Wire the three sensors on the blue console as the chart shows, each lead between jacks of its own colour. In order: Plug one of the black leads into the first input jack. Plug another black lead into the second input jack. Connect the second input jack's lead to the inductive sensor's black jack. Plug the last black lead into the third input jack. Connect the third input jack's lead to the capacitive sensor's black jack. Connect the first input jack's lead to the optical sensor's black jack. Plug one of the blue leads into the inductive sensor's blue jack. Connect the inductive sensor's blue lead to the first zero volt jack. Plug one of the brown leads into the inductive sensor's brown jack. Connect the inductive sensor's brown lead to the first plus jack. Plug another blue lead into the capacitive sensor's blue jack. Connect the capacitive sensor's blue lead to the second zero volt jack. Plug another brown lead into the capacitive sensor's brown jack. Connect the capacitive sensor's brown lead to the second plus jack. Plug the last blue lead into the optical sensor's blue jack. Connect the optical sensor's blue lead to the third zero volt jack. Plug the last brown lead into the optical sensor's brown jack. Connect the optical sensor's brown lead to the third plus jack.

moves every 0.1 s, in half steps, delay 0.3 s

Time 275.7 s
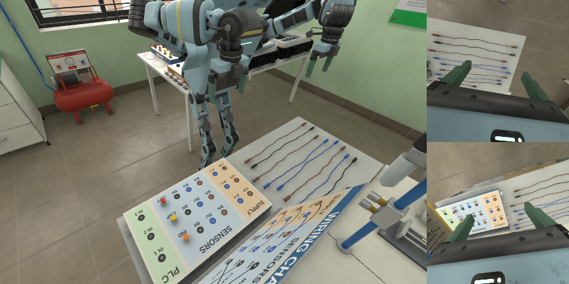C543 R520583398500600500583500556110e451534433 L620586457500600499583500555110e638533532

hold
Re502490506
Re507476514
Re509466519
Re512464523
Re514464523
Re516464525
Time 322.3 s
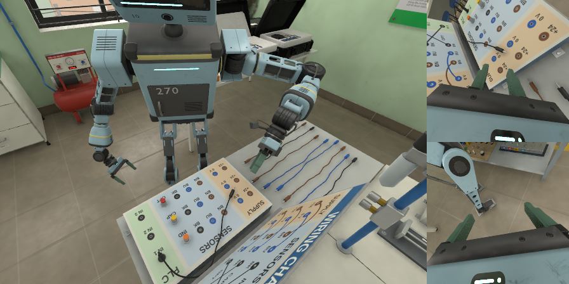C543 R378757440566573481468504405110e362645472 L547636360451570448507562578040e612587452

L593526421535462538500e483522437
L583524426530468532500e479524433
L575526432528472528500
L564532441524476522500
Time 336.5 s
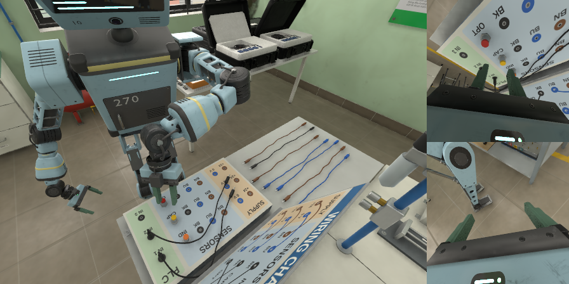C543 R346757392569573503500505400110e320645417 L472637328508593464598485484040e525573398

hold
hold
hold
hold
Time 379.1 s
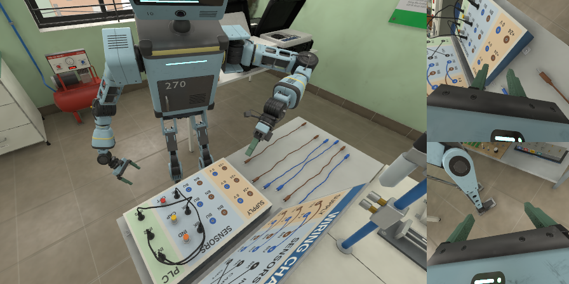C543 R387757441568573493485505401110e365645470 L545641381451566443515571569040e613585475

L542514469537466539500
L542514469537466537500
L546520469539466537500
L544526467539466535500e488512471
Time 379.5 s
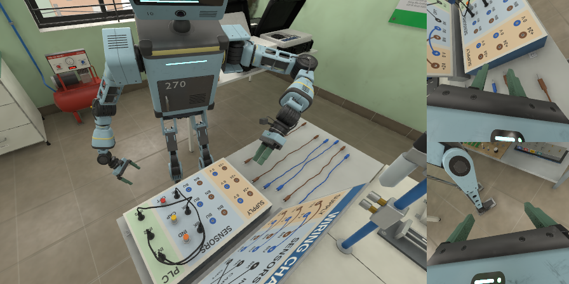C543 R387757441568573493485505401110e365645470 L554643374445565448476548585040e612588473

L538542471536468531500
L530550478532474526500
L517556489521484517500
L506546496
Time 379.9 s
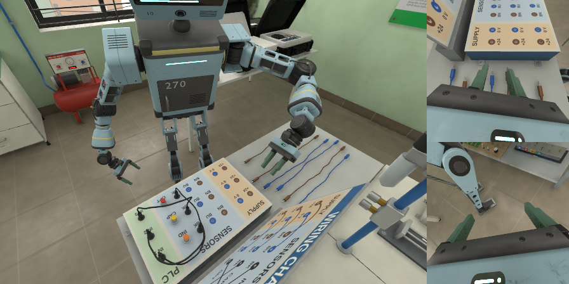C543 R387757440568573493485504401110e365645469 L563649367440564452446512583040e609592467

L502528500500498500500
hold
hold
hold
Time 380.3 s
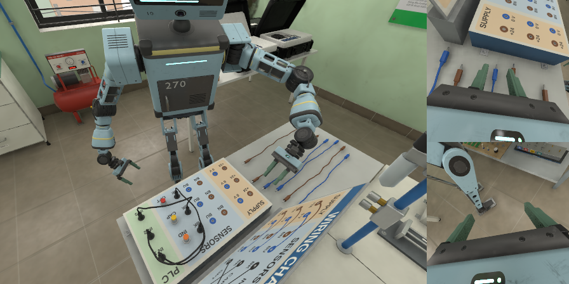C543 R387757441568573493485505401110e365645469 L566659366439564454440500580040e607597464

L496520496500500500486
L494538494
L494542496
L500534498
L500522498
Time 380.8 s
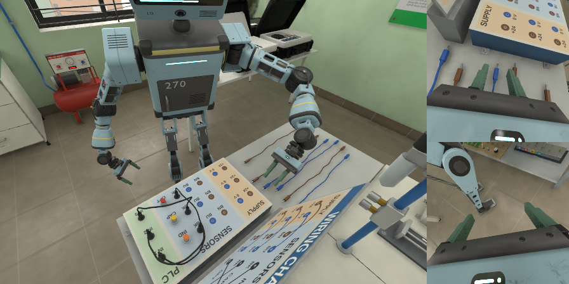C543 R387757441568573493485504401110e365645469 L566660366439564453439500580035e607598463

L500512500
hold
hold
L500508500502500498474
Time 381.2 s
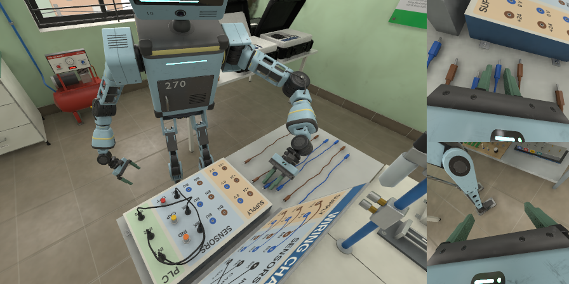C543 R387757441568573493485504401110e365645469 L565667365439564453440500580026e604602462

hold
hold
hold
hold
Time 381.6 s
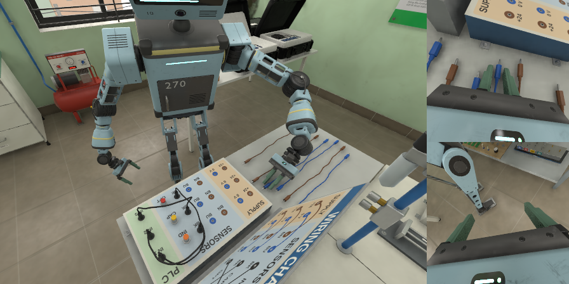C543 R387757441568573493485504401110e365645469 L565667365439564453439501580015e604602462

hold
L498486500
L498460500500500498500e512468503
L494430496487508487500
L486418499476520474500
L474422498471526464500
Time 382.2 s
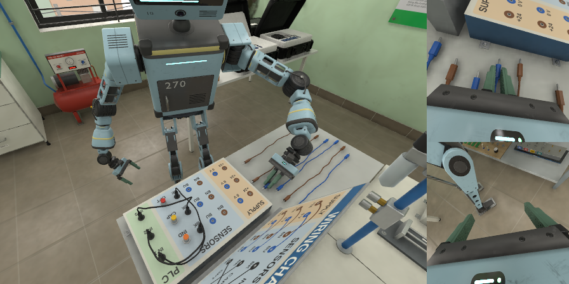C543 R387757441568573493485505401110e365645469 L565667365439565454439500580011e605602462

L462434495469530458500
L453452487467532456500
L447466482469534454500
L444480478471534454500e485462461
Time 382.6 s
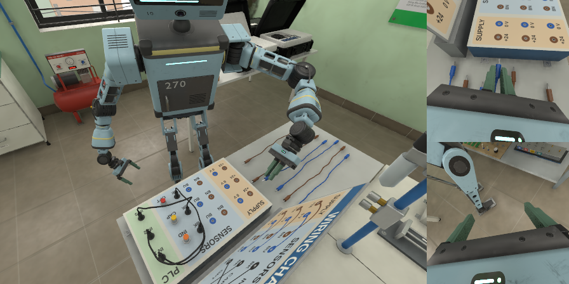C543 R387757441568573493485504401110e365645469 L561649365447568450455527585011e609588464

L448488474471534454500
L450494472474534452500
L450496472476534452500
L452498469478534451500
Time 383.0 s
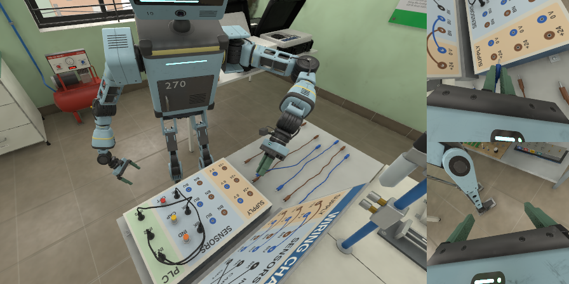C543 R387757441568573493485504401110e365645469 L550642361456572446486554583011e607582458

L450500470478536449500
L452500471480536449500e454478443
L450500470482536449500e448474442
L450498468486536449500e442474442
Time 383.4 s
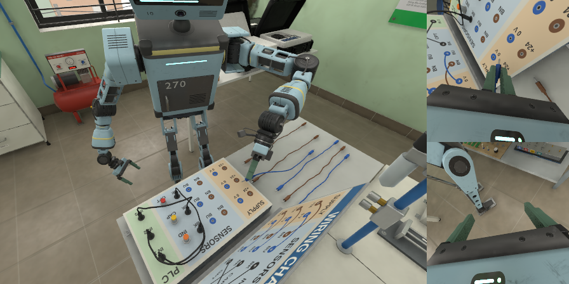C543 R387757441568573493485505401110e365645469 L539641355469575442529566569011e600578447

L448500470488538449500e434476441
L445498466490538447500e426472443
L443498462492538446500e416472444
L443496456494536448500e408474447
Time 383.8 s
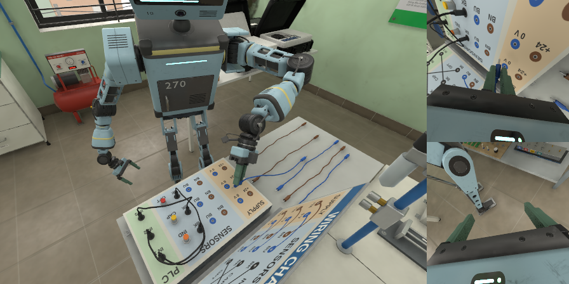C543 R387757441568573493485505401110e365645469 L528642348482577439569554548011e589573434

L444498448494536450500e402482451
L451504433497530458500e399496457
L462508423498520470500
L479518433499510484500
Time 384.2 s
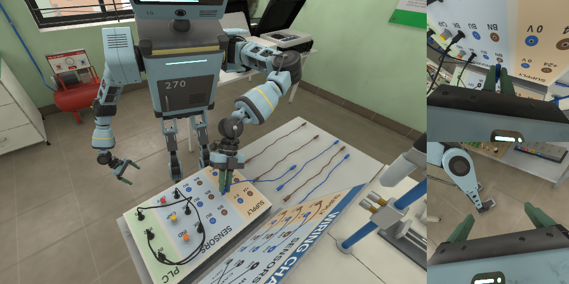C543 R387757441568573493485505401110e365645469 L515641339496578437597519518011e566567420

L495522452
L502514476
hold
hold
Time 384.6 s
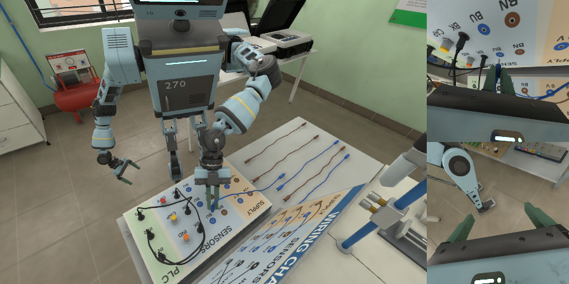C543 R387757441568573493485505401110e365645469 L508643325503577436600500505011e552570415

hold
L502514502
L504524504
L502524504
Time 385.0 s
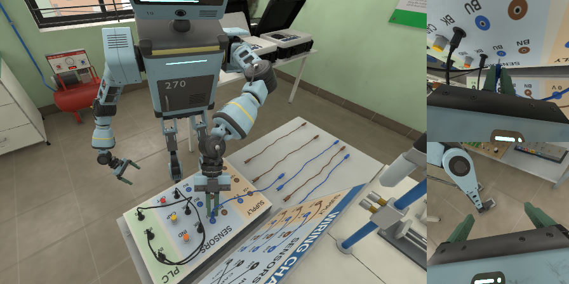C543 R387757441568573493485504401110e365645469 L508645322503577436600500505011e550573414

L500516500
L500508500
hold
hold
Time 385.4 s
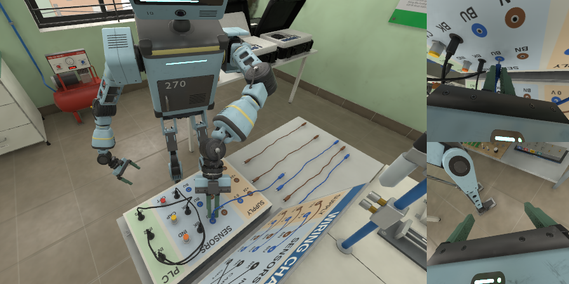C543 R387757441568573493485504401110e365645469 L508648322503577436600500505011e550576414

L500514500
L500522500
L500530500e492514499
L500530500502502500500e492512499
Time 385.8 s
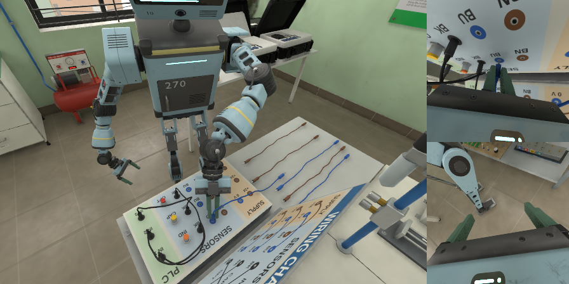C543 R387757441568573493485504401110e365645469 L508649322503576435600500505011e550576414

L500530500
hold
L500512500
L500502500
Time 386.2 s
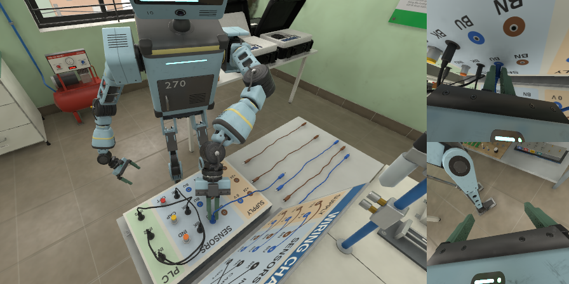C543 R387757441568573493485504401110e365645469 L508652322503576435600500504012e549578414

L500500500
hold
hold
L500500500500500500517
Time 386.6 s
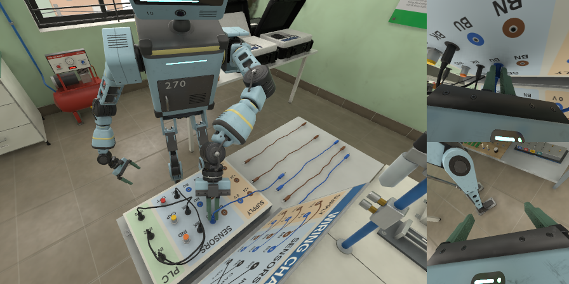C543 R387757441568573493485505401110e365645469 L508652322503576435600500504011e549578414

hold
hold
hold
L500498504
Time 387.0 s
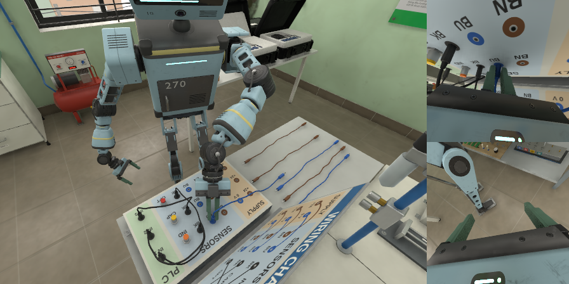C543 R387757441568573493485504401110e365645469 L508652322503576436600500504020e549578414

L501484516
L506466532502500498500
L528458554509502491500e541440515
L554460574517506481512e552428522
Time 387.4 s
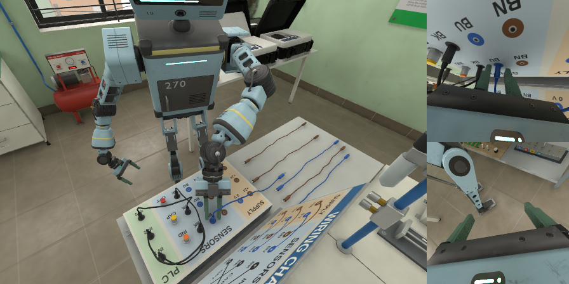C543 R387757441568573493485505401110e365645469 L508652323503577436600500504028e549577414

L580470582530512470500e550432526
L594484585541518461500e542448525
L594486579547522458500e528454522
L588494576551522462500e519470517
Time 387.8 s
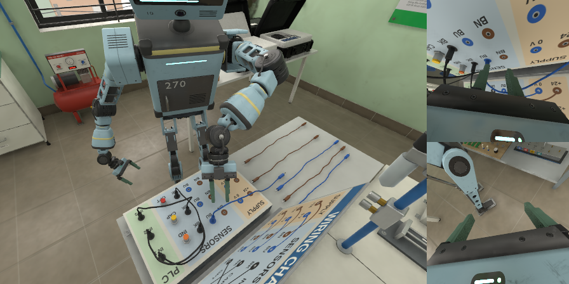C543 R387757441568573493485505401110e365645469 L516643336509581442599489500040e558565417

L586488574554522464500e525490514
L583490572554524468500e527502512
L585496570556524472500
L587496564558524476500
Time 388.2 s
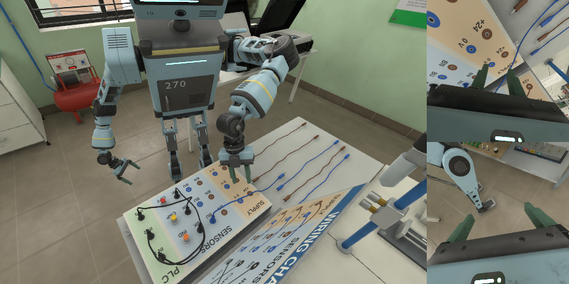C543 R387756440568573493485504401110e365645469 L536640353527591469591465477040e565556422

L590506558561522480500e518532501
L596514551563522481500
L601528543563520485500
L603538535561520490500
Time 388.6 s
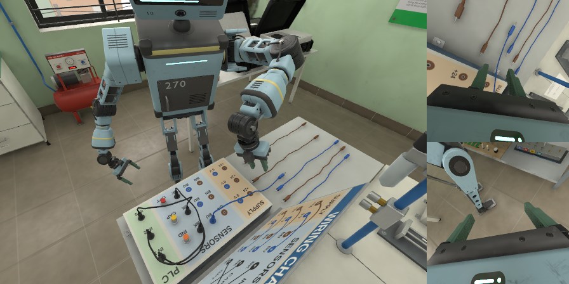C543 R387757441568573493485504401110e365645469 L555639367543590500576464446040e570556424

L586556528554516494500
L568568521546512495500
L537568511528508496500e479580487
L512554503510504499500e486556495
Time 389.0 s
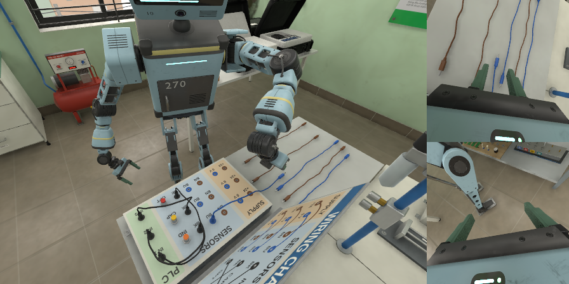C543 R387757441568573493485504401110e365645469 L576646376553578532564488424040e572567423

L502532502
hold
hold
hold
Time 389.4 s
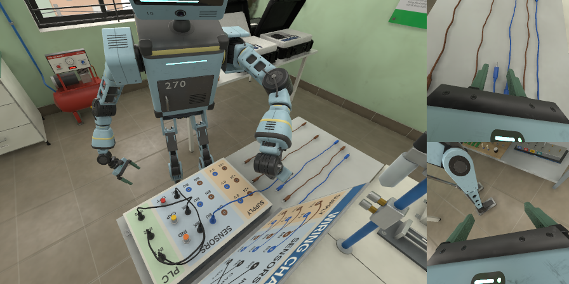C543 R387756440568573493485504401110e365645469 L583659378556571543560501420040e568583420

hold
hold
L504518502500496498486
L506536504500492498500
L504542504500494500500
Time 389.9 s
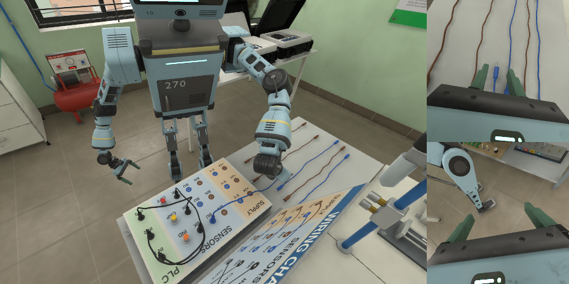C543 R387757441568573493485504401110e365645469 L583659378556571543560500420040e568583420

L502534500
L502522500
L500510500e502516502
hold
